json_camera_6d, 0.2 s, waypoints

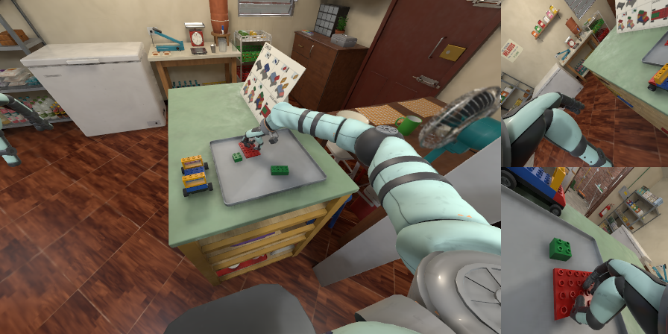R 6 -77 703, -4 67 74, -92 -31 23, 6, tips 15 26 90, 15 53 91, 5 36 62. L -392 -46 297, -4 67 74, 28 72 -63, 81, tips 13 10 103, 18 -89 104, 3 -89 105. Base. Head -17 41. Camera 482, 4 -67 -74
{"right": {"position": [0.006, -0.077, 0.703], "rotation": [-0.381, 0.677, -0.630, -0.924, -0.309, 0.227], "gripper": 0.006, "thumb": [0.015, 0.026, 0.090], "index": [0.015, 0.053, 0.091], "middle": [0.005, 0.036, 0.062]}, "left": {"position": [-0.392, -0.046, 0.297], "rotation": [0.958, -0.188, 0.216, 0.284, 0.719, -0.634], "gripper": 0.081, "thumb": [0.013, 0.010, 0.103], "index": [0.018, -0.089, 0.104], "middle": [0.003, -0.089, 0.105]}, "base": [0.000, 0.000, 0.000], "head": [-0.289, 0.711]}

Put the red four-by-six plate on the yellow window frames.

{"right": {"position": [0.006, -0.074, 0.705], "rotation": [-0.381, 0.677, -0.630, -0.924, -0.308, 0.228], "gripper": 0.007, "thumb": [0.015, 0.025, 0.091], "index": [0.014, 0.053, 0.092], "middle": [0.005, 0.036, 0.063]}, "left": {"position": [-0.392, -0.046, 0.297], "rotation": [0.958, -0.189, 0.215, 0.284, 0.719, -0.634], "gripper": 0.081, "thumb": [0.013, 0.010, 0.103], "index": [0.018, -0.089, 0.104], "middle": [0.003, -0.089, 0.105]}, "base": [0.000, 0.000, 0.000], "head": [-0.288, 0.711]}
